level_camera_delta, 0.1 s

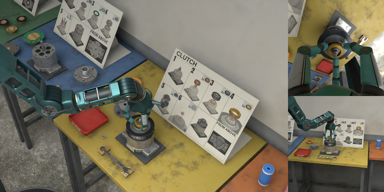R -14 1213 1025, -2 100 0, -68 -1 -74, 48, tips 0 -33 153, 28 16 152, -28 16 152. Camera 2177, 0 72 69, 100 0 0

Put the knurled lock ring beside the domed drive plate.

R500500501499548499501t500500500i501500500m499500500
